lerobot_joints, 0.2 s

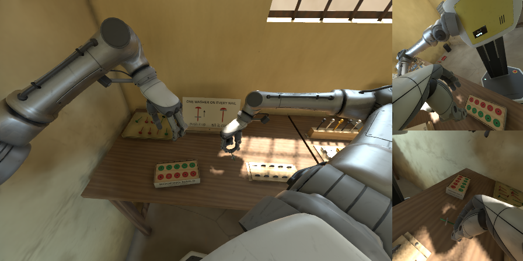R joints -7 92 -5 125 117 -61 -35, 372 -409 881, -32 6 -95, 45 89 -10, 0, tips 19 47 122, 19 60 123, 7 48 70, -11 45 62. L joints 87 13 -47 91 119 -97 -56, 445 -163 1082, 0 0 -100, 92 38 0, 55, tips 13 -15 134, 26 -86 135, 6 -86 135, -11 -43 72. Torso joints 688. Base. Head -34 43. Camera 124 -49 1391, 60 -41 -68, -57 -82 0
{"right_j1.pos": -7.4, "right_j2.pos": 92.0, "right_j3.pos": -5.0, "right_j4.pos": 124.8, "right_j5.pos": 117.4, "right_j6.pos": -61.0, "right_j7.pos": -34.7, "right_grip.pos": 0, "right_thumb_x.pos": 19.1, "right_thumb_y.pos": 47.1, "right_thumb_z.pos": 122.2, "right_index_x.pos": 19.2, "right_index_y.pos": 59.7, "right_index_z.pos": 123.1, "right_middle_x.pos": 6.8, "right_middle_y.pos": 48.1, "right_middle_z.pos": 69.6, "right_ring_x.pos": -10.6, "right_ring_y.pos": 45.5, "right_ring_z.pos": 62.1, "left_j1.pos": 86.7, "left_j2.pos": 12.8, "left_j3.pos": -47.3, "left_j4.pos": 91.0, "left_j5.pos": 118.9, "left_j6.pos": -96.8, "left_j7.pos": -55.7, "left_grip.pos": 53, "left_thumb_x.pos": 12.8, "left_thumb_y.pos": -15.3, "left_thumb_z.pos": 133.9, "left_index_x.pos": 25.5, "left_index_y.pos": -86.1, "left_index_z.pos": 135.4, "left_middle_x.pos": 6.4, "left_middle_y.pos": -86.1, "left_middle_z.pos": 135.4, "left_ring_x.pos": -10.6, "left_ring_y.pos": -43.4, "left_ring_z.pos": 71.5, "t1.pos": 687.7, "forward.pos": 0.0, "left.pos": 0.0, "turn_left.pos": 0.0, "pan.pos": -34.4, "tilt.pos": 43.0}

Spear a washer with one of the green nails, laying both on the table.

{"right_j1.pos": 10.4, "right_j2.pos": 82.4, "right_j3.pos": -15.4, "right_j4.pos": 123.0, "right_j5.pos": 112.8, "right_j6.pos": -71.3, "right_j7.pos": -32.6, "right_grip.pos": 0, "right_thumb_x.pos": 19.1, "right_thumb_y.pos": 52.1, "right_thumb_z.pos": 120.2, "right_index_x.pos": 19.2, "right_index_y.pos": 57.1, "right_index_z.pos": 122.6, "right_middle_x.pos": 6.8, "right_middle_y.pos": 48.2, "right_middle_z.pos": 69.6, "right_ring_x.pos": -10.6, "right_ring_y.pos": 45.8, "right_ring_z.pos": 62.2, "left_j1.pos": 86.6, "left_j2.pos": 12.9, "left_j3.pos": -47.3, "left_j4.pos": 90.8, "left_j5.pos": 118.9, "left_j6.pos": -96.9, "left_j7.pos": -55.9, "left_grip.pos": 53, "left_thumb_x.pos": 12.9, "left_thumb_y.pos": -15.2, "left_thumb_z.pos": 133.9, "left_index_x.pos": 25.5, "left_index_y.pos": -86.1, "left_index_z.pos": 135.4, "left_middle_x.pos": 6.4, "left_middle_y.pos": -86.2, "left_middle_z.pos": 135.4, "left_ring_x.pos": -10.6, "left_ring_y.pos": -43.3, "left_ring_z.pos": 71.8, "t1.pos": 687.1, "forward.pos": 0.0, "left.pos": 0.0, "turn_left.pos": 0.0, "pan.pos": -34.4, "tilt.pos": 43.0}
